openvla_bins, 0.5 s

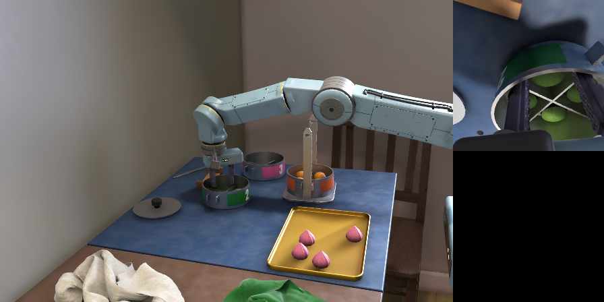R -31 86 1394, 3 94 35, 96 -13 25, 40. Camera 566, -4 -95 -32

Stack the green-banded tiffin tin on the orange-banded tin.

145 108 106 128 174 143 57
